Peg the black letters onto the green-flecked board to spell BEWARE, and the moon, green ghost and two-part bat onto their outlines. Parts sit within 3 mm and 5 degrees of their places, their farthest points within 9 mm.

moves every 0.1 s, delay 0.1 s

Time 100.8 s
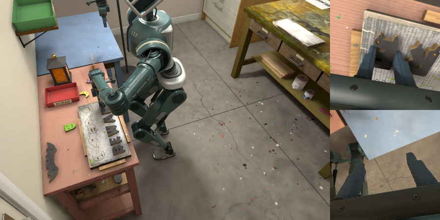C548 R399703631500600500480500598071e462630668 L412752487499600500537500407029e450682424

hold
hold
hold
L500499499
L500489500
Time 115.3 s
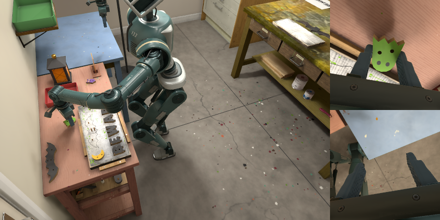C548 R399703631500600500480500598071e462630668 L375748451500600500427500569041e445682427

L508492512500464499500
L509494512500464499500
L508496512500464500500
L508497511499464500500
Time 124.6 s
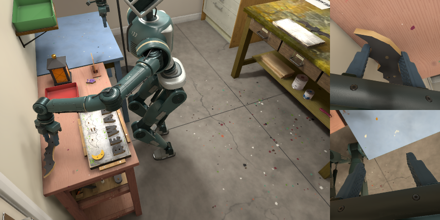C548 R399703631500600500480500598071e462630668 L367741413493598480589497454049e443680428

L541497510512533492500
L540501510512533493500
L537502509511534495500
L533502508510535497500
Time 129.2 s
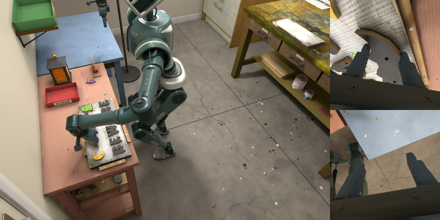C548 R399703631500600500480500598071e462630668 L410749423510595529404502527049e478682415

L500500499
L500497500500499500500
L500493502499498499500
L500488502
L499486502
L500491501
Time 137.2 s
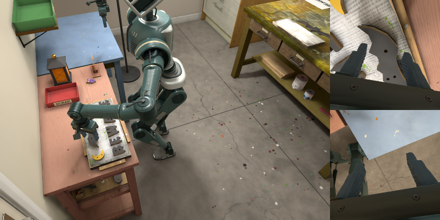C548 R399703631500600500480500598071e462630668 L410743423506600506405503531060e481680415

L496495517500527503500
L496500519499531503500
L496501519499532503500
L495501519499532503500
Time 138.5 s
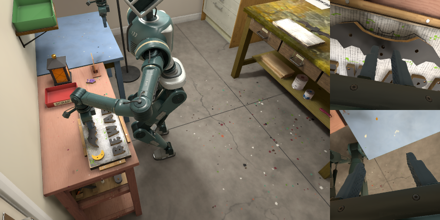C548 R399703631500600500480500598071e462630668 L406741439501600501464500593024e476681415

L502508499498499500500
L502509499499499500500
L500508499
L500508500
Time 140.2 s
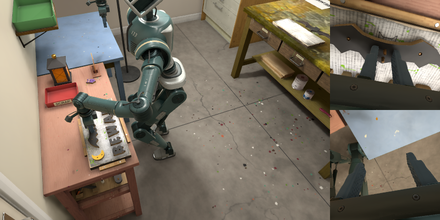C548 R399703631500600500480500598071e462630668 L407748439501600500463501593024e476682416

L496479519500502500500
L491486537500504500500
L489490550500505500500
L487490557501506500500
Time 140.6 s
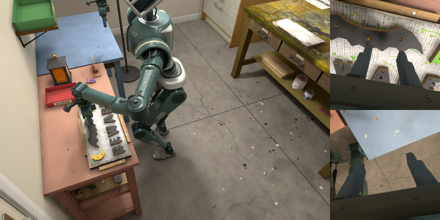C548 R399703631500600500480500598071e462629668 L404740450501600499467501594047e472682416

L486492560501507500500e456505515
L486495561500507500500e453503519
L486497561500507500500
L486499561501506500500
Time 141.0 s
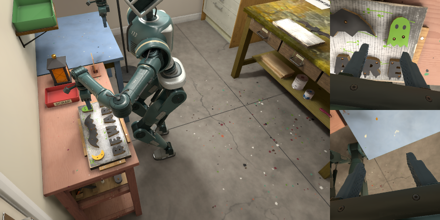C548 R399703631500600500480500598071e462629668 L398737476501600499477501597055e454684422

L486500561501506500500
L486501561501507500500
L486503560501507500500
L486507560501506500500
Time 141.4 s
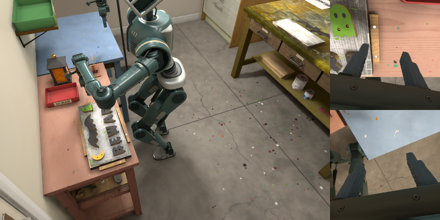C548 R399703631500600500480500598071e462629668 L392737502501600500486500599055e434687437

L486512560501506501500
L487517559501506501500
L488522555500506501500
L488524549500506501500
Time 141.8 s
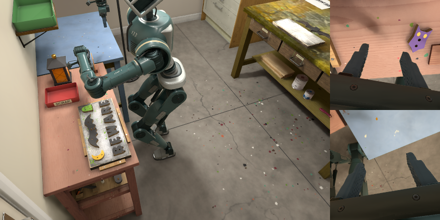C548 R399703631500600500480500598071e462629668 L386743528501600500495500600055e419690458

L491520537501505500500
L494514524
L497508511501501501500
L499503503
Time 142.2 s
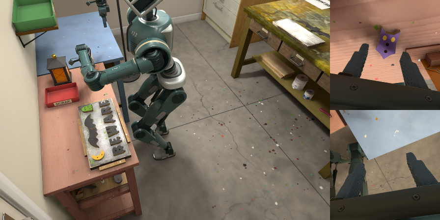C548 R399703631500600500480500598071e462629668 L383751542501600501501499600055e414694474

hold
hold
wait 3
L499499499
hold
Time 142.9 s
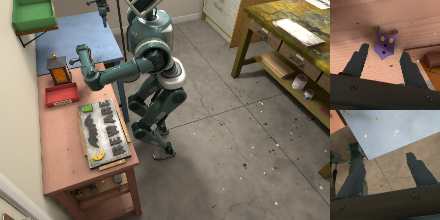C548 R399703631500600500480500598071e462629668 L382751542500600501501499600055e414694474

L500500500
hold
hold
L502507500499499500500
L503514500
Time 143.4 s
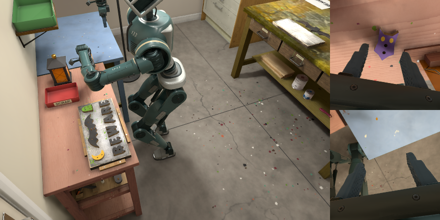C548 R399703631500600500480500598071e462629668 L382751542500600501501499600055e414694474

L502515500
L501513500
L501508500
hold
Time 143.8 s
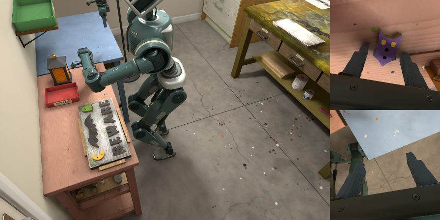C548 R399703631500600500480500598071e462629668 L383757542500600500500500600055e415697474

L500500500
L500500500499500500460
L500500500499500500460
L500500500500500500460
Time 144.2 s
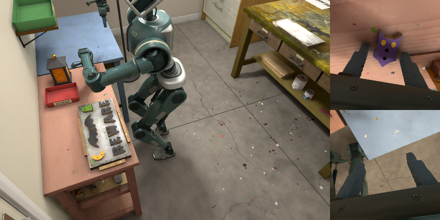C548 R399703631500600500480500598071e462629668 L383758542500600499500501600050e415697475

L499500500500500500460
L500500500500500500462
hold
hold
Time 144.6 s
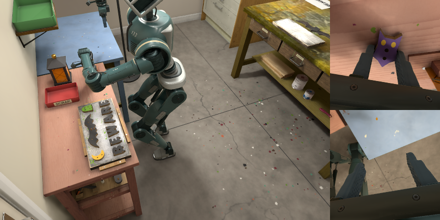C548 R399703631500600500480500598071e462629668 L383757542500600499500501600037e415697475

hold
L500490500
L500480497
L503476484500498500500
L508477468500496499500
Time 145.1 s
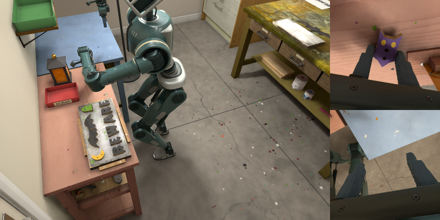C548 R399703631500600500480500598071e462629668 L383753542500600499500501600037e414695474

L511477454501495500500
L512477447501495500500
L514481443500494499500
L514485442499494499500
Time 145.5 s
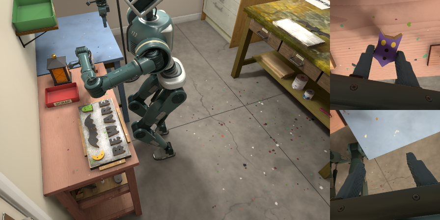C548 R399703631500600500480500598071e462629668 L388743524499600501493499600037e420690456

L514491440500494500500
L514495439500494500500
L515499440500494499500
L514500440500494499500
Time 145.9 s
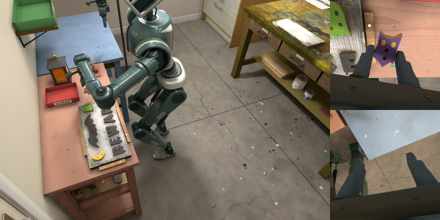C548 R399703631500600500480500598071e462629668 L394738498499600501484499599037e436687435

L514501440500494500500
L514502440500494500500
L514504440500494500500
L514506440499494500500
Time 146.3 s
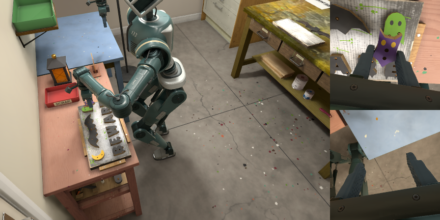C548 R399703631500600500480500598071e462629668 L400739472500600502475498597037e456684421

L513509442499494500500
L512510447500494500500
L509509459500496500500
L506506473500497500500
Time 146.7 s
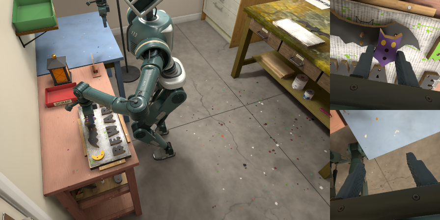C548 R399703631500600500480500598071e462629668 L406742447500600502467498594037e474682416

L503503487
L501501496
hold
hold
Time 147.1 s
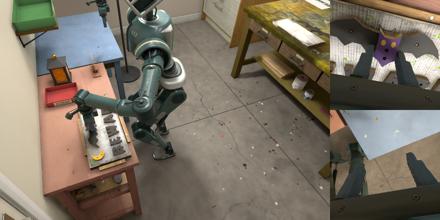C548 R399703631500600500480500598071e462629668 L408744440500600502464498593037e479681415

L500500500
hold
L501502499499499499500
L501504499498499498500
L501506499
L501508499
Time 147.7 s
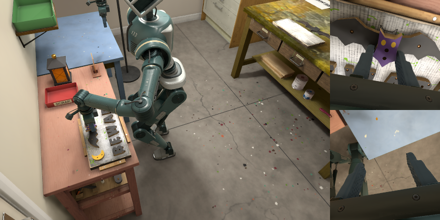C548 R399703631500600500480500598071e462629668 L408745439501600500463501593037e478681415

L500510500
L500512500
L500515500
L500515500
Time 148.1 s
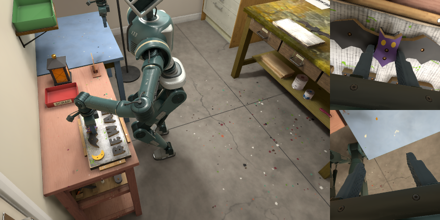C548 R399703631500600500480500598071e462629668 L408748439501600500463501593037e478682415

L500516500
L500515500
L500510500
L500504500
L500503500
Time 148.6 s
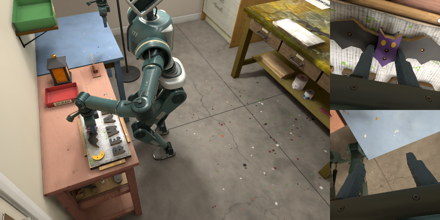C548 R399703632500600500480500598071e461629668 L408748439501600500463501593037e478682415

hold
hold
hold
L500503500500500500510
hold
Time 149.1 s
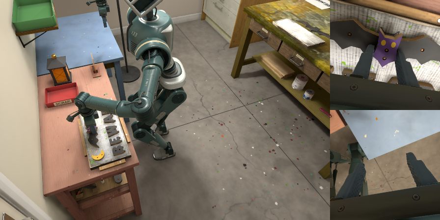C548 R399703631500600500480500598071e462629668 L408748439501600500463501593037e478682415

hold
hold
L500495501
L500483501
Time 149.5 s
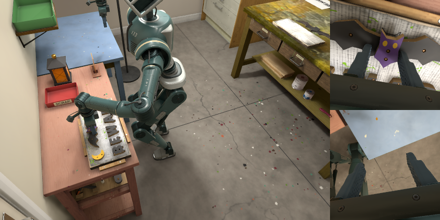C548 R399703631500600500480500598071e462629668 L408749439501600500463501593047e478682415

L502472501500500500514
L506466501
L513463503
L522461505
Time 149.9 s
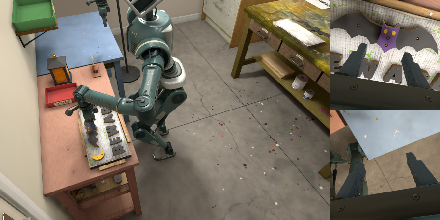C548 R399703631500600500480500598071e462629668 L410738440501600500463501593061e480680415

L531466506501500500500
L537475508501500501500
L533482507
L522485505
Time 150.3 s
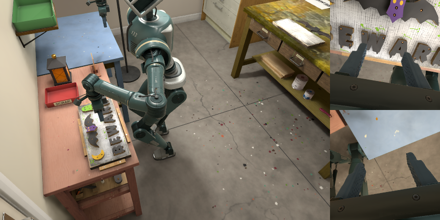C548 R399703631500600500480500598071e462629668 L424723443500600500463500593061e491675415

L511489502
L504495501
L500499500
hold
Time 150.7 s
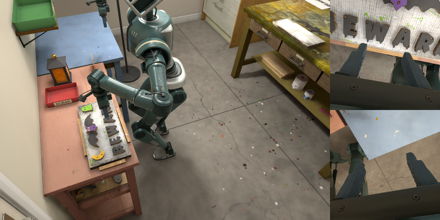C548 R399703631500600500480500598071e462629668 L428719444500600500463500593061e497673415

hold
hold
hold
hold
